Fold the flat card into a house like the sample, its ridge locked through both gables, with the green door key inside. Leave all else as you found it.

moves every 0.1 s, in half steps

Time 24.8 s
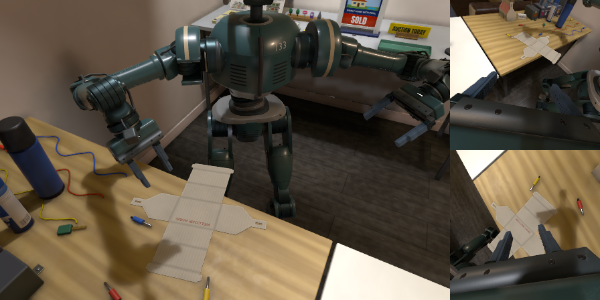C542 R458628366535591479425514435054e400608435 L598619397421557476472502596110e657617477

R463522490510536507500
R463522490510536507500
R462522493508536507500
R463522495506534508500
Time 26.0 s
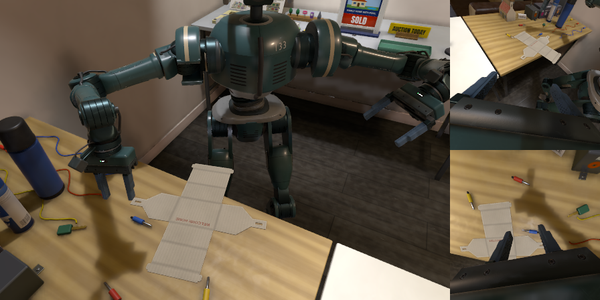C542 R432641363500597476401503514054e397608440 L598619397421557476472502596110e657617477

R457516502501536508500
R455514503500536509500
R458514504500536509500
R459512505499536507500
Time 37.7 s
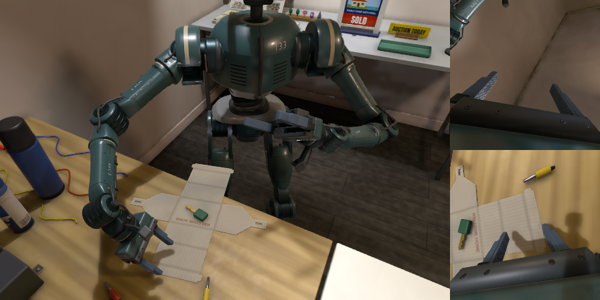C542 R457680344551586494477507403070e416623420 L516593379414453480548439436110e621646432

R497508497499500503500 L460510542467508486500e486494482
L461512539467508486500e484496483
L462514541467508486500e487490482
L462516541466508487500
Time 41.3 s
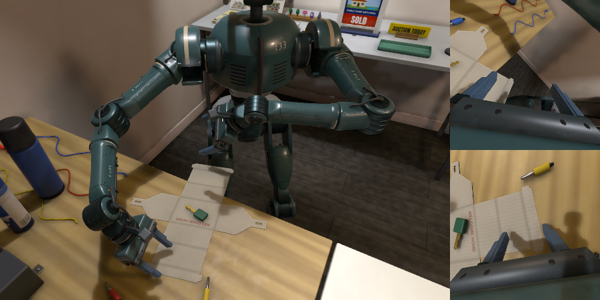C542 R457681343550586494477507403070e416623420 L480642425430563533506459591110e593611404

L500532500468514488500
L499530498466514489500
L499528498466512489500
L499528498467512486500
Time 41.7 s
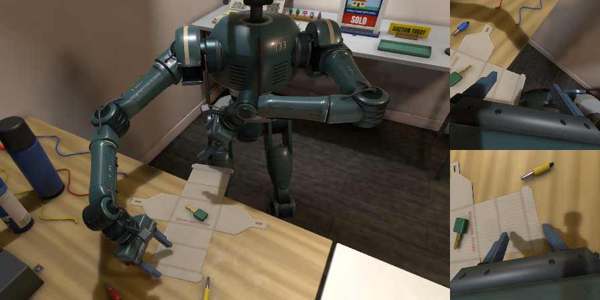C542 R457681343550586494477507403070e416623420 L480650425440578520514485598110e587604403

L501528497467514486500
L500530496470512487500
L496550495479508492500e469492499
L489574496488504497500
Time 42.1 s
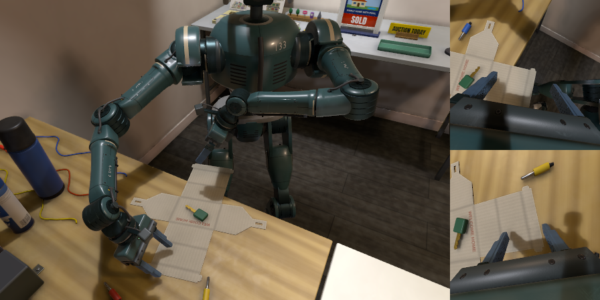C542 R457681343550586494477507403070e416623420 L480656424449586508522504598110e580599402

L486592498495502498500
L482596499
L485572500
L492544501
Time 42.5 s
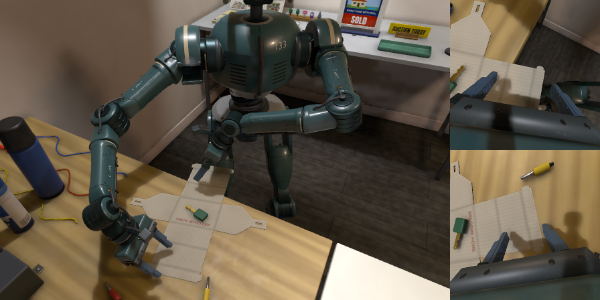C542 R457681343550586494477507403070e416623420 L476677424450587506524507597110e574610403

L496520502
L500506500
hold
hold
hold
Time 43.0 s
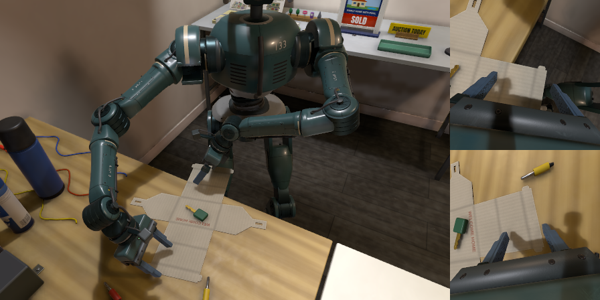C542 R457681343550586494477507403070e416623420 L476680424450586506523507597110e573611404

R501504497 L500504496
R504510498 L501510493
R504514498 L500518496
R504514498 L497524499
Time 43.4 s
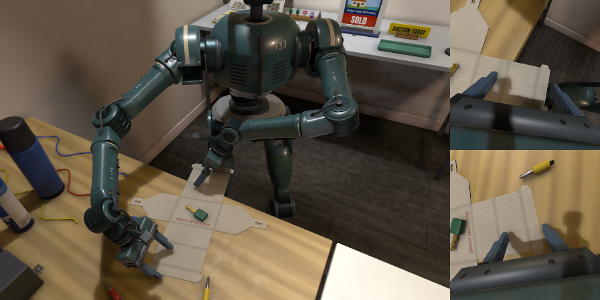C542 R457683343550586494477507403070e417624419 L476683423450586506523507597110e574613404

R503514501 L498520501
R503512501 L500514500
R500514500
L503510501
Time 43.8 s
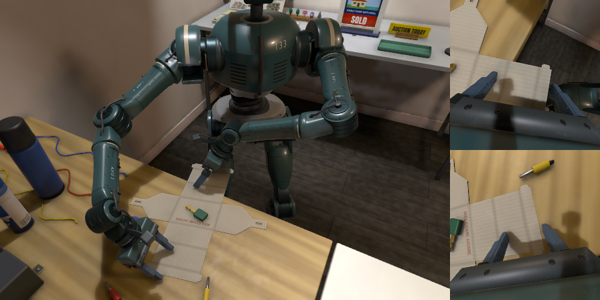C542 R457684343550586492476505403069e417624419 L475684423449586504523509597110e573614404

R499512503
R499510503 L504508500
R498510501
hold
hold
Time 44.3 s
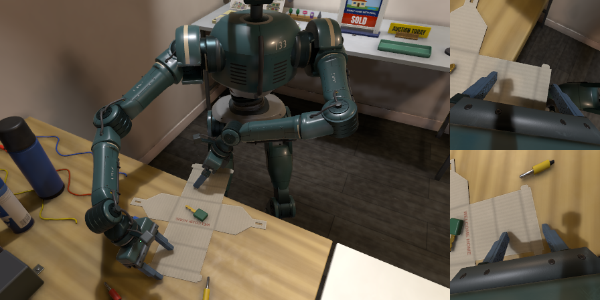C542 R457684343550586493477505403069e417624420 L476684423449586505524509597110e574614404

R500506504 L503502497
R501504508 L501498493503500497500
R501504513 L500498489
R502504514 L497498488
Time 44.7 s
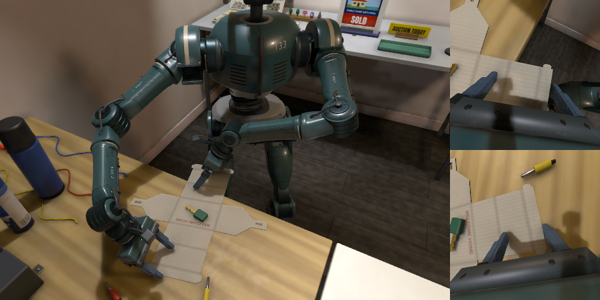C542 R457684344550586493476505403071e416624421 L476684421450586506524508597110e573614404

R503504512 L499500492
L499500492
R502502504 L499500487
R504502498 L500498485
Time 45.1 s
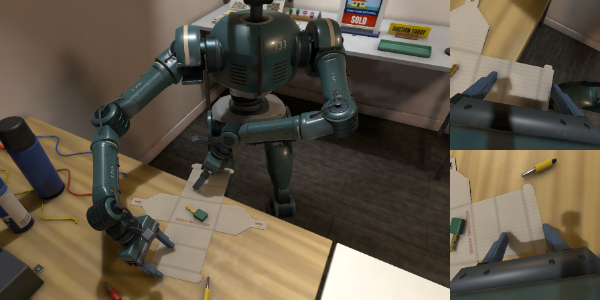C542 R457684344550586492476505403072e415624421 L475683421450586507524506597110e573614404

R505502496 L502500479
R503502497 L502500479
R502498499 L500496485
R503492503 L500490489
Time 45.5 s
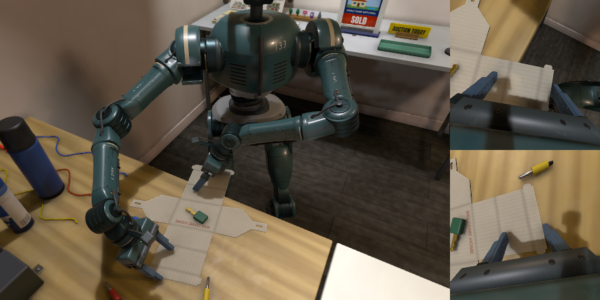C542 R457683342550586493476505403072e417624419 L476683419450587507524506597110e574613404

R504486505 L500484489
R503482507 L500480489
R503486507 L498482490
R501492508 L498488490
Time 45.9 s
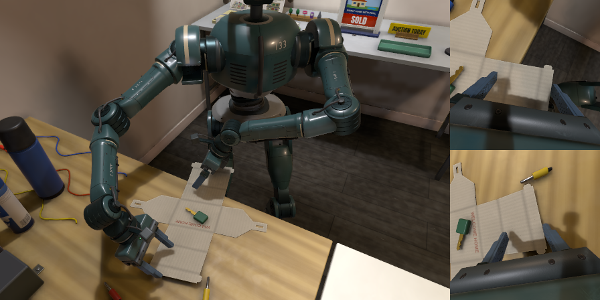C542 R458680342550586492476505403072e416623420 L475679419450587507524506597110e574611404

R501496508
L500496491
L500498491
R502502505
R502504505
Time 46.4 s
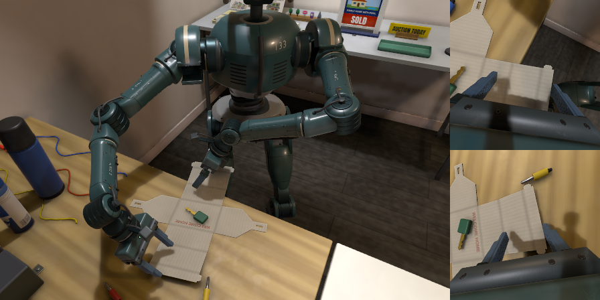C542 R458679342550586492476505403072e416622420 L476679419450587507524506597110e574611404

R502512504 L499508494
R503518501 L501516497
R501518497 L501516502
R499516494 L502514505
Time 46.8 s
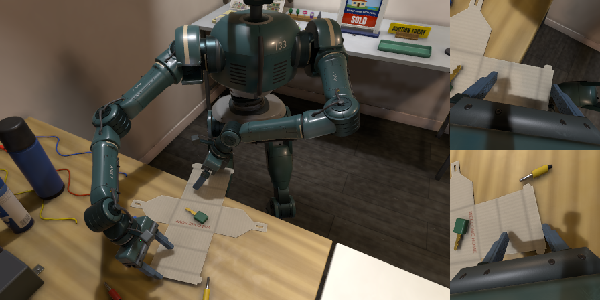C542 R458682342550586493476506403070e417623419 L476681419450587506524507597110e574612404

R499512494502500499500 L502512505
R499508498 L501510502
R501506506 L498504495
R503502512 L498500490
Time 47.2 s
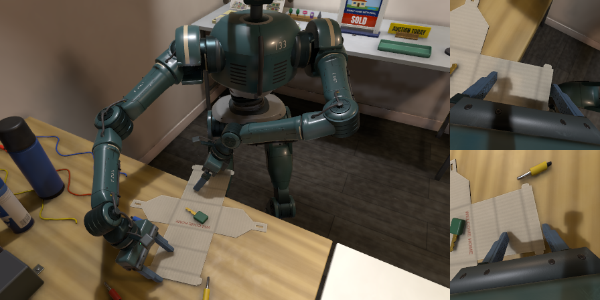C542 R457684341550586493476507403070e418624418 L476683419450586506524507597110e574614404

R503494512 L498490490
R502482510 L498480490
R502472510 L498470486
R504470514 L497466484
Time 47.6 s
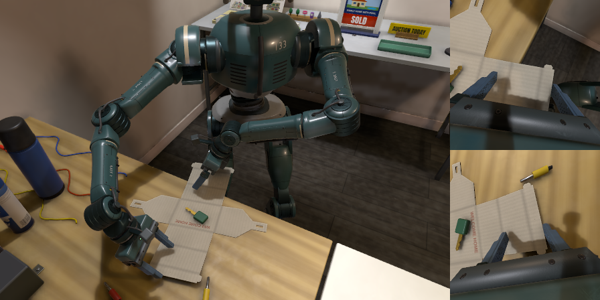C542 R458680343550586492476505403072e416623420 L475680419450587507525506597110e574612404

R506470517 L497466479
R505470522 L496468476
R506472524 L496472471
R505480522 L497476473
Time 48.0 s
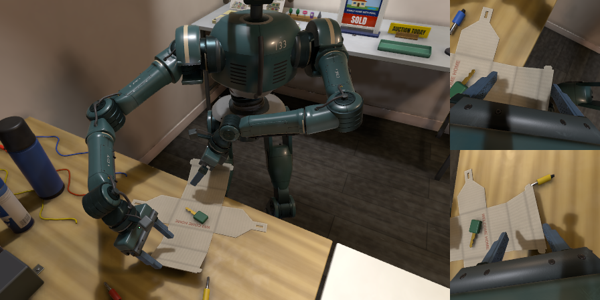C542 R458672345550586492476505403072e412620422 L475672416450586508525506597110e575608403

R502498510 L499494483
R499516498 L501514497
R499528492 L502526505
R499532487 L504528509496498502490
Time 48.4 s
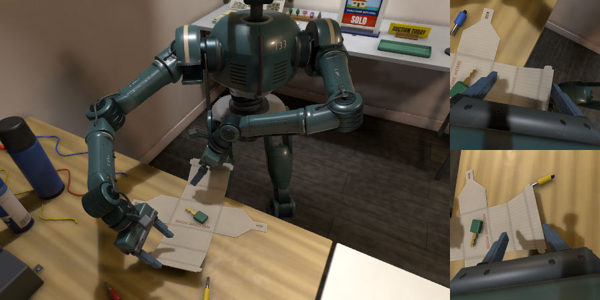C542 R458673345550586492476505403071e413620422 L475673417450586507524506597110e575609403

R497534484506500499500 L512526517494498501500e500502500
R497534479510500498500 L521524523490500502477
R499530483514500496500 L537522519488500503500
R502522490512500497500 L552516514490500502478
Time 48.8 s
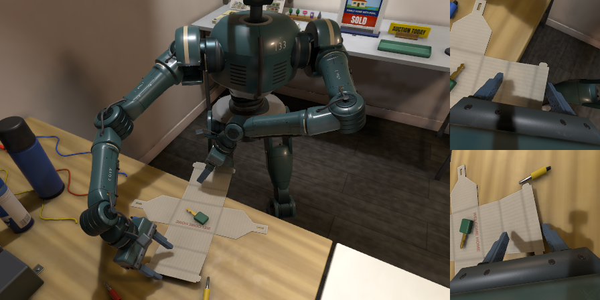C542 R457681341552586498476512404070e420623416 L480679421449586502524512596086e578610403

R503512497506500499500 L557512510494500501500
L551512506496500502500
L529508502
hold
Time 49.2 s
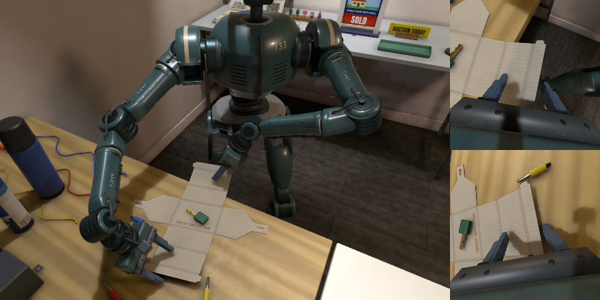C542 R458682340552585501476515404070e423623414 L490681422448585499523516596070e588611403

hold
hold
R500498511 L500498489
R501492522 L498492477
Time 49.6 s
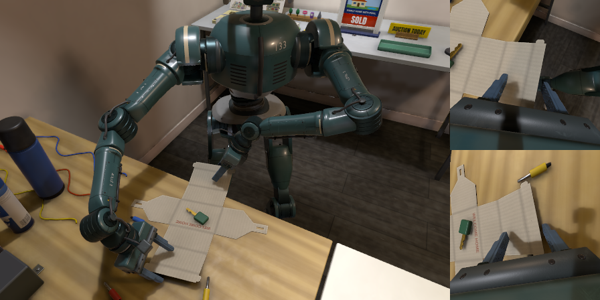C542 R458682341552585500476515404070e422623415 L490681421448585499524516596070e588611403

R501472522 L496470477e498466496
R503450516502500499488 L497450484499500498488
R505438520 L495438480
R506436524500498500478 L495436474498500501479
